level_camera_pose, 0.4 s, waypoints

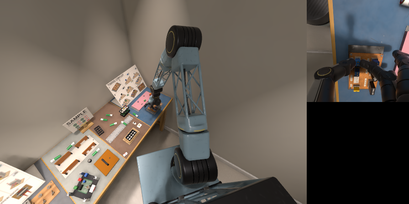R 10 877 651, -4 100 2, -84 -5 54, 7, tips 0 -17 175, 30 95 177, 0 13 176, -30 95 176. Base. Camera 924, 0 77 64, 100 0 0
R503719413496600502416495554007t500500500i500500500m500500500r500500500 B500500500

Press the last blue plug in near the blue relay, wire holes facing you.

R502721413496600502416495554000t500506498m500491497
